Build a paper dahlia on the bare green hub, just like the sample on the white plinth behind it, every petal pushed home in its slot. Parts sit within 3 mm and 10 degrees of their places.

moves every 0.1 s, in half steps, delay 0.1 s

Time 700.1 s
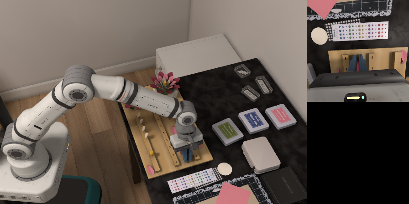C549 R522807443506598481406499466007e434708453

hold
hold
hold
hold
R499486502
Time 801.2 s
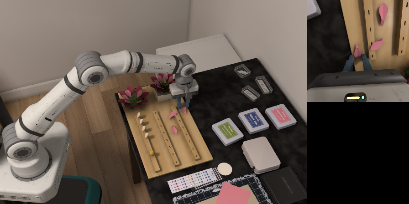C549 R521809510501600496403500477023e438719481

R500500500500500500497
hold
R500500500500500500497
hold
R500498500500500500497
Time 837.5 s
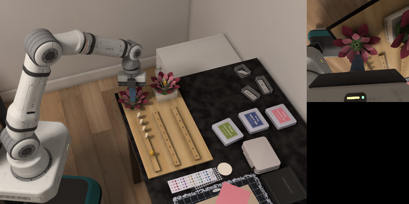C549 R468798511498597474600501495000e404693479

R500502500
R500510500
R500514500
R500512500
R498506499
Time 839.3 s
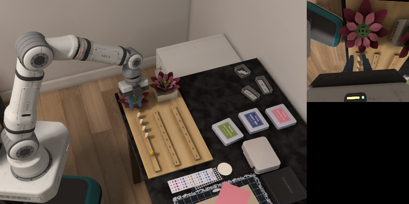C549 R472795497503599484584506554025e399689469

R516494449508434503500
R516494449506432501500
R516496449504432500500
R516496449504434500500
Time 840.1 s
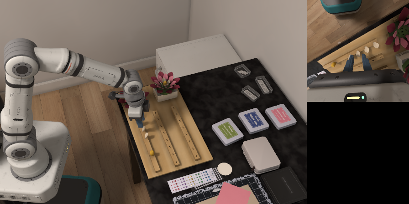C549 R478793476511599499506500600025e394686459

R514502459501446494500
R511510471500462496500
R507520485499480497500
R503520495498492499500
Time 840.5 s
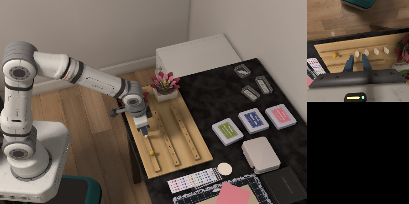C549 R481795468514599505471499596025e395686455

hold
hold
hold
hold
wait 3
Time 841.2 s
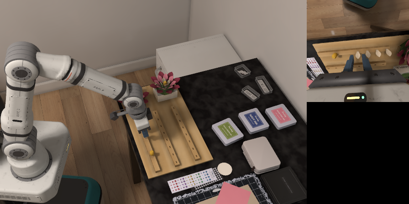C549 R481796468514599505470500595025e395686455

R501512498
R503522499503498499500
R504524500
R502518501
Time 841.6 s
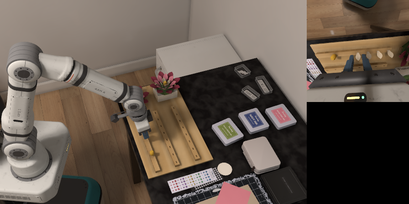C549 R482799468514599506469499595025e397687455

R502514501
R502510501
hold
hold
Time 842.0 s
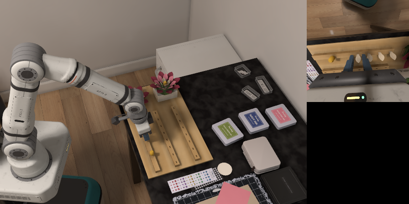C549 R482802468514599506469498595025e399688456

R500500500500500500497
hold
R500500500500500500497
R500498500500500500497
hold
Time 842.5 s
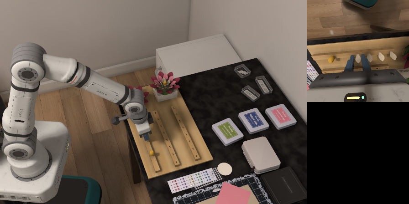C549 R482802468514599506469498595019e399688456

R500500500500500500497
hold
R500500500500500500497
hold
R500500500500500500497
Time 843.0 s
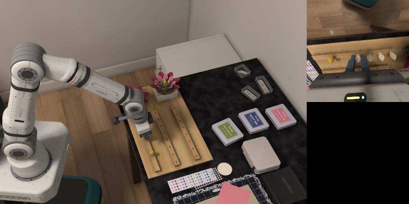C549 R482802468514599506469498595016e399688456

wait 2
R500488500
R499474502500504500500
R495460511500512500500
R494452525499524502500
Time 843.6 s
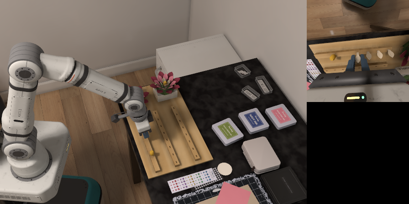C549 R482797469514599506473498596016e396687456

R488444545500542504500
R483446560500556504500
R481460568500564504500
R481476568500568504500
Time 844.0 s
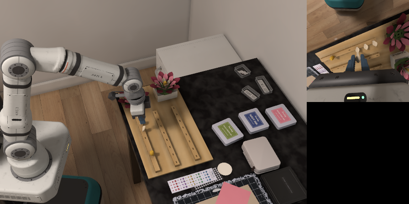C549 R479787479513599500505499600016e392685458

R482488569498568503500
R481496571499568502500
R480504573498568499500
R480508570498568499500
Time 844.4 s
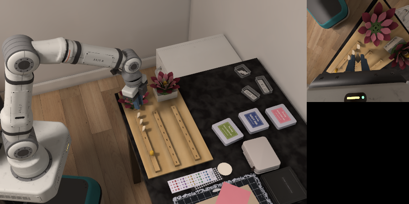C549 R475785496509599492558501581016e393686465

R480518570497568498500
R482528567498566496500
R483540560498558496500
R486546548498548496500
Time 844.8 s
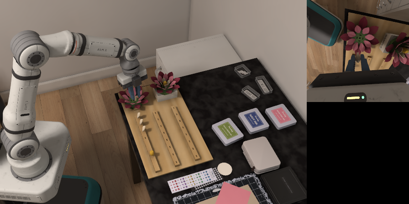C549 R471791511506599485589501545016e398690473

R493544531499530497500
R497532512
R499518502500502500500
hold
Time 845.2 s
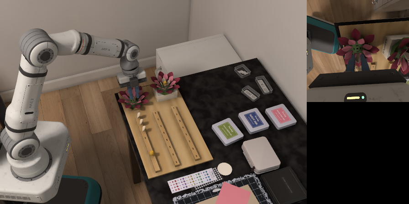C549 R470798515505598484594501533016e401692477

hold
hold
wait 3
R499500502494498499500
R499502502489498498500
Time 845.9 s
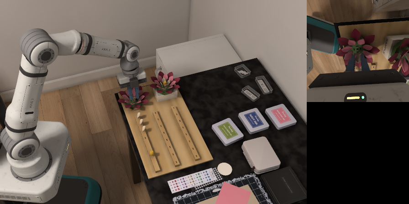C549 R470798515505598483594501533016e402692477

R501504503491498499500
hold
R500502500
R498504499
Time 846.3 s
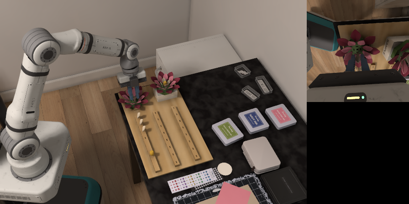C549 R470799515506597478594502534016e402693479

hold
R499504502
R499506502
hold
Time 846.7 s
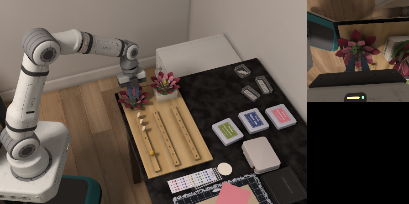C549 R469799515506597478594502534016e402693480

hold
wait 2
R500500500
R500496500
R500494500500500500500
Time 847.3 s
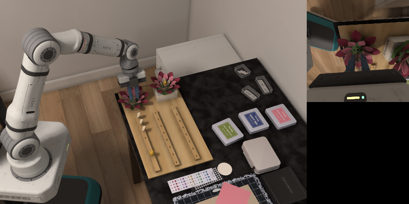C549 R469799515506597478594502534016e402693480

R500496500497500498500
R500498500
hold
hold
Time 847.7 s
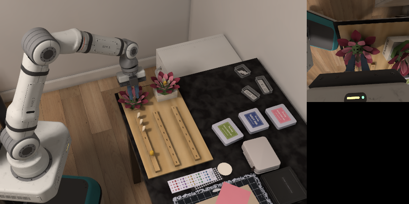C549 R469799515507597476594502534016e402693480

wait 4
R500502500499500502500
R501504498
R501504498
R498504499
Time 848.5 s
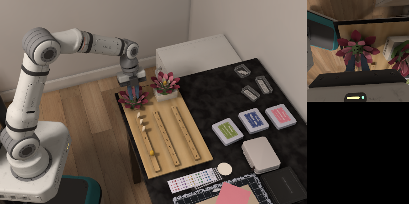C549 R470799515506597476594502534016e403693480

R499504502
R500506500
R500506500
hold
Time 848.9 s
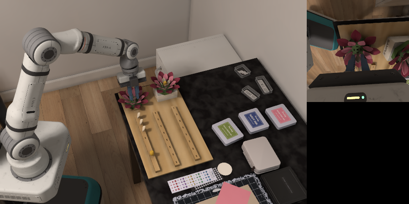C549 R470799515507597476594502534016e403693480

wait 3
R500502500
R500496500502500501500
R499496502508500503500
R499496502514500504500
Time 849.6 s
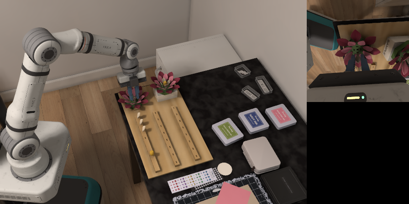C549 R470799515506597476594502534016e403693480

R500496500512500503500
hold
R500500500
hold
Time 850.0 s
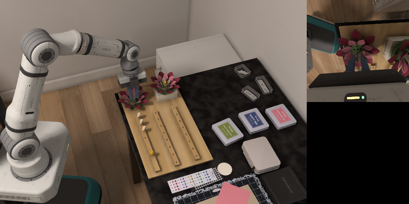C549 R470799515504598483594502534016e402692478

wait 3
R499502502
R499502502498502499500
R498504499
R498504499
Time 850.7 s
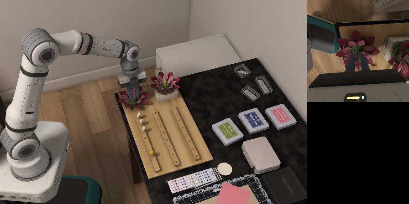C549 R469799515505598482594501533016e402692478

R500504500
R500506500
hold
hold
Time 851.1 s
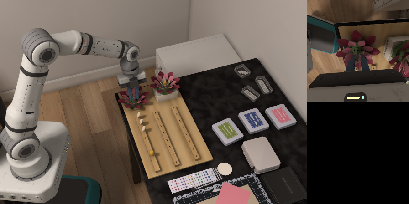C549 R469799515505598482594501533016e402692478

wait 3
R500500500
R500496500
R500496500497500498500
R500496500495500497500
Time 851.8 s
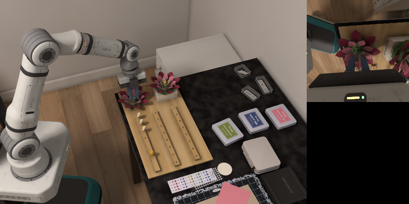C549 R469799515505598482594501533016e402692478

R500498500497500498500
hold
hold
hold
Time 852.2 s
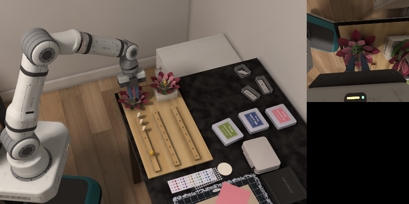C549 R469799515506598480594501533016e402692479

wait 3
R500502500
hold
R500504500
R500504500
R500504500
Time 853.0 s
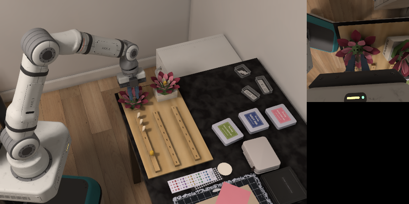C549 R469799515506598480594501533016e402693479

R500504500
hold
hold
R498500499
hold
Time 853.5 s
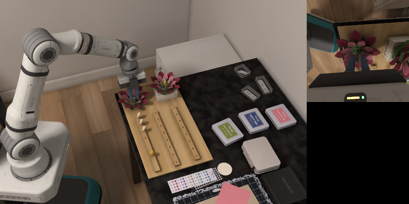C549 R469800515506598480594501533016e402693479

hold
hold
R500502500
R500504500
hold
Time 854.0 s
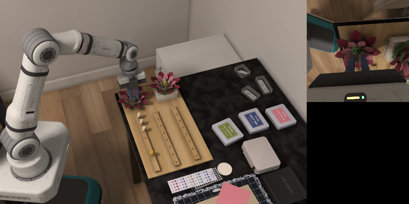C549 R469801515506598480594501533016e402693479

hold
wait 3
R500504500
R500508500
R500508500
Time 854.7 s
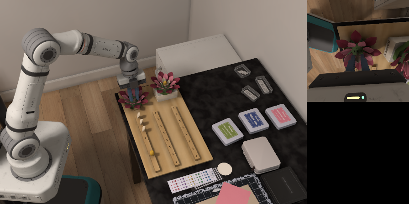C549 R469802515506598480594501533016e403693480

R500504500
R500502500
R500502500500502500503
hold
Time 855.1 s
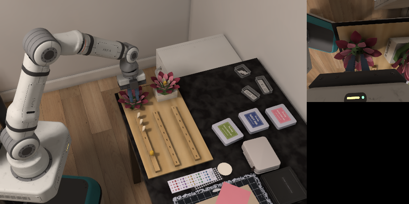C549 R469802515506598480594501533016e403693480

hold
hold
hold
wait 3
R500484500500498500500
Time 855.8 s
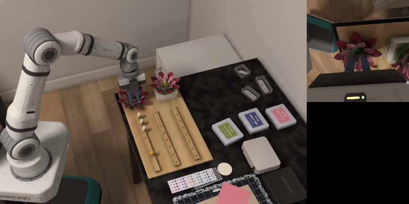C549 R469803515506598480595501533019e403693480

R499468497500494500506
R503462483502476501500
R507466467503458502500
R509474451504446505500
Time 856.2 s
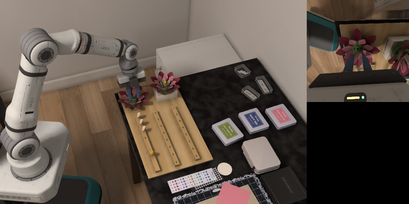C549 R470796513508598482590501544025e399690475

R511480445504440505500
R512486444503438502500
R511490445504436500500
R512492446503436499500
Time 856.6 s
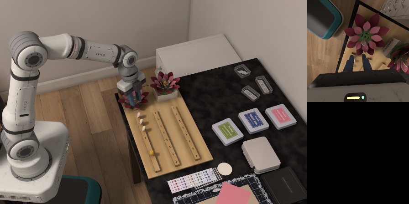C549 R472793503511599489566501575025e395688468

R513494445501436498500
R512494444499436497500
R512496444499438494500
R511500445499438494500
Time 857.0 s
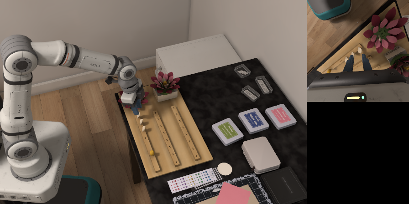C549 R475791489517599498518499598025e389685460

R511504448499440494500
R510508454497448493500
R509514463497458493500
R508520479498474496500
